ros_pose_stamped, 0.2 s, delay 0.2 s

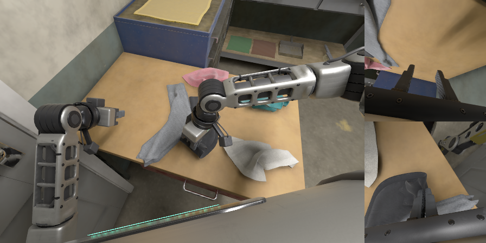R 316 -98 854, -11 15 -98, -56 80 19, 4. L 460 146 906, 60 -23 -77, 35 94 0, 46. Base. Head -12 57. Camera 108 -14 1340, 53 -11 -84, -20 -98 0
right_pose: {position: {x: 0.3162, y: -0.0981, z: 0.8542}, orientation: {x: 0.299, y: -0.950, z: -0.089, w: 0.029}}
right_gripper: {position: 0.0039}
left_pose: {position: {x: 0.4599, y: 0.1457, z: 0.9064}, orientation: {x: 0.168, y: 0.925, z: -0.061, w: 0.336}}
left_gripper: {position: 0.0463}
base: {forward: 0.0000, left: 0.0000, turn_left: 0.000}
head: {pan: -0.201, tilt: 1.001}

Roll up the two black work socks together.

right_pose: {position: {x: 0.3281, y: -0.1134, z: 0.8603}, orientation: {x: 0.299, y: -0.930, z: -0.204, w: 0.067}}
right_gripper: {position: 0.0000}
left_pose: {position: {x: 0.4600, y: 0.1457, z: 0.9065}, orientation: {x: 0.168, y: 0.925, z: -0.061, w: 0.336}}
base: {forward: 0.0002, left: 0.0002, turn_left: 0.000}
head: {pan: -0.199, tilt: 1.001}
